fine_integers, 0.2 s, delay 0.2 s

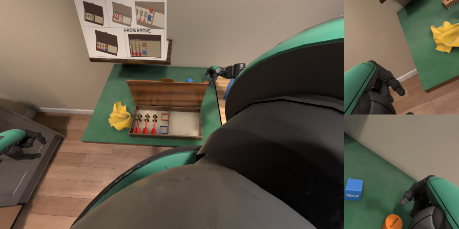R 410 -571 62, 25 19 -95, 90 -42 15, 35, tips 15 12 125, 15 80 125, 6 43 74, -10 40 66, -21 39 60. L 417 270 202, 0 0 -100, -86 50 0, 17, tips 15 -24 125, 15 -69 125, 6 -43 74, -10 -41 66, -22 -39 59. Base. Head -35 59. Camera 58 -39 636, 41 -29 -86, -58 -82 0
40962,-57114,6205,-25787,-16817,-4876,3487,1521,1159,12467,1519,7955,12544,628,4337,7447,-967,3991,6632,-2149,3905,5969,41728,26951,20220,-15631,27250,49,1719,1530,-2414,12462,1527,-6942,12518,642,-4325,7384,-980,-4071,6625,-2172,-3894,5917,0,0,0,-6150,10368

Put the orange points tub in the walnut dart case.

41066,-57084,3675,-25798,-16808,-4877,2593,1516,1724,12466,1520,7174,12547,626,4334,7452,-972,3992,6639,-2047,3908,5970,41738,26947,20219,-15632,27251,52,1681,1601,-2446,12376,1520,-6891,12545,636,-4310,7383,-984,-4071,6581,-2153,-3895,5920,8,-13,5,-6121,10368
